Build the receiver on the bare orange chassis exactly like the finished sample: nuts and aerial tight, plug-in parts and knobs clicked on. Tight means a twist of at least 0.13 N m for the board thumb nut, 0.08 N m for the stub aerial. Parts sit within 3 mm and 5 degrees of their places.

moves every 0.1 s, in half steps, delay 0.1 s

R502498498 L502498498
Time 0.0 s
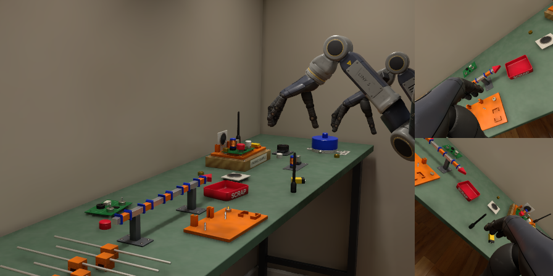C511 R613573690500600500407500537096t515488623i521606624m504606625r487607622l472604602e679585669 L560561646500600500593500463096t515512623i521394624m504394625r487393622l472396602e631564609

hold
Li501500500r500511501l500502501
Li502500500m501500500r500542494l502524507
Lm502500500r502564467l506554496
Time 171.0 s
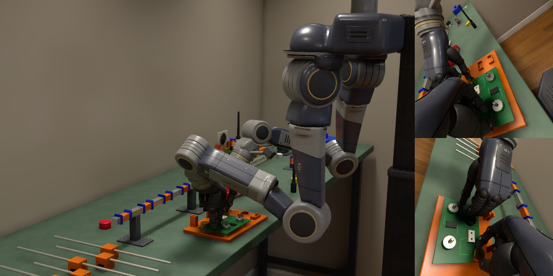C511 R512620632500600500414500449003t506534624i522559626m507544570r490542562l479540556e600593677 L506620607500600501463501407003t518466624i516440625m506456574r490460566l479461560e556599553

Rt513511496i496488495
Rt512512496 Lt495504501
Rt507497500i497501500
Rt505495500i498504500 Lt494504501
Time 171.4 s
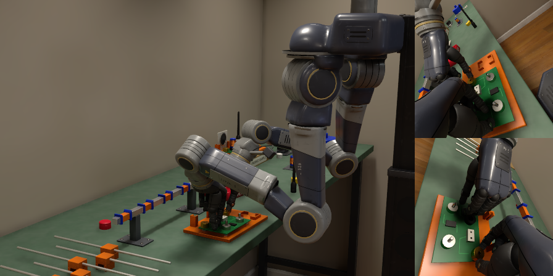C511 R512620632500600500414500449006t512531624i516561625m507544570r490542562l479540556e600593677 L506620607500600501463501407003t518466624i516440625m506456574r490460566l479461560e556599553

Rt504494500i499506500
Rt501496500 Lt494504501
Rt493498500i506502500 Li499495502
Rt487503500i512497500
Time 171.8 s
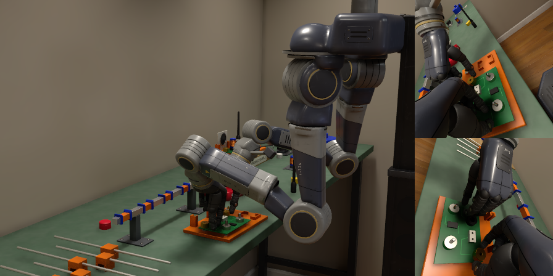C511 R513620631500600500414500449015t514525624i516566625m507545570r490542562l479540556e600593677 L506620606500600501463501407004t514466624i515440625m506456574r490460566l479461560e556599553

Rt485507500i514493500
Rt490508500i509492499
Rt499510500i501491499 L499526496i499494501
Rt508513499i495488497 Lt499502501
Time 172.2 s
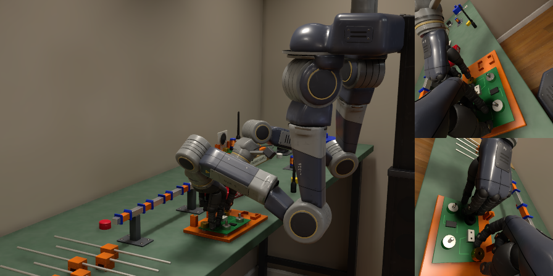C511 R512620632500600500414500449004t500533625i529559625m507545570r490542562l479540556e600593677 L506620606500600501463501407004t512468625i516440626m506456574r490460566l479461560e556599553

Rt511514498i493485495
Rt511506499i494489496 Lt501502501
Rt511505499
Rt512505499i495490496 Lt502503501
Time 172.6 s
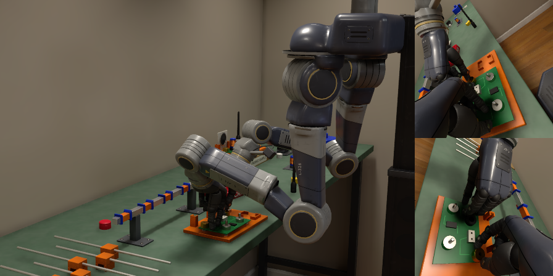C511 R512620632500600500414500449000t504537624i526557625m507545570r490542562l479540556e600593677 L506620606500600501463501407004t512467625i515439626m506456574r490460566l479461560e555599553

Rt512507498i495490495
Rt512508497i494490495 Lt503503501
Rt513509497
Ri496488495 Lt504503500
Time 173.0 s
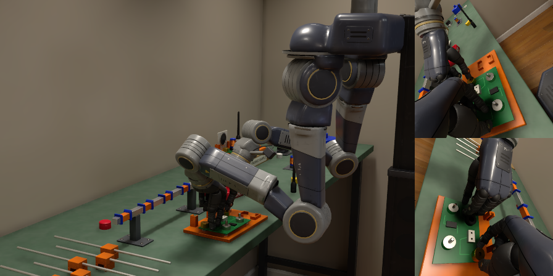C511 R512620632500600500414500449004t507533624i520560625m507545570r490542562l479540556e600593677 L506620606499600501463501407004t512467625i515439626m506456574r490460566l479461560e555599553

Rt512512496
Ri499487496 Lt505503500i499495501
Rt506497500i498502500
Rt505494500i498505500 Lt506501501
